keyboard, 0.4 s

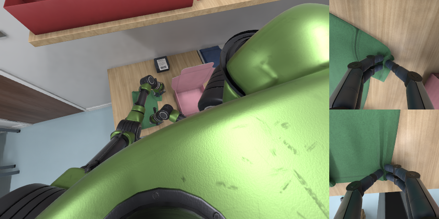R -62 853 175, -1 100 0, 97 1 25, 3, tips 0 -10 145, 12 9 147, -12 10 146. L -45 852 419, 0 100 1, 97 0 26, 4, tips 0 11 145, 12 -10 147, -12 -10 147. Base. Camera 1670, 0 95 31, 100 0 0

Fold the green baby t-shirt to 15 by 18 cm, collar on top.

R> a1 x3 thumb 0 2 1 index 0 -2 0 middle 0 -4 0 L> a2 x4 thumb 0 -5 0 index 0 6 0 middle 0 6 0
